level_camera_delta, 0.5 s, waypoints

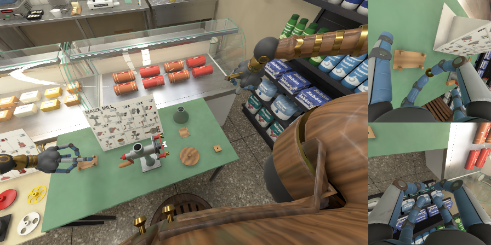R 309 517 602, 8 91 41, 48 -40 78, 40, tips 0 -30 179, 30 0 179, 0 29 179, -29 0 178. L -614 791 296, 48 78 40, 2 -46 89, 16, tips 0 18 162, 121 0 175, 0 -17 161, -116 0 177. Base. Camera 900, 0 82 57, 100 0 0

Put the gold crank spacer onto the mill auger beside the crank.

R500500500500501501500t500500500i499499500m500500500r500501500 L588473486539537463485t500498498m500504497r500500500 B500500500
